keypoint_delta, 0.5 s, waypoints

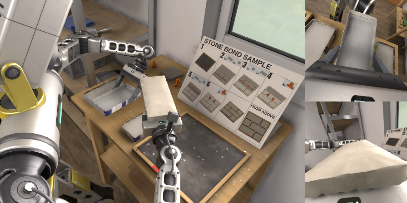R 12 492 571, -15 -17 98, 99 0 15, 52. L -127 651 784, -51 70 -50, -74 -6 67, 93. Base. Camera 726, 0 66 75, 100 0 0

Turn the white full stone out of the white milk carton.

R500500500500499500500499500 L500546503525521520487509521 B500500500
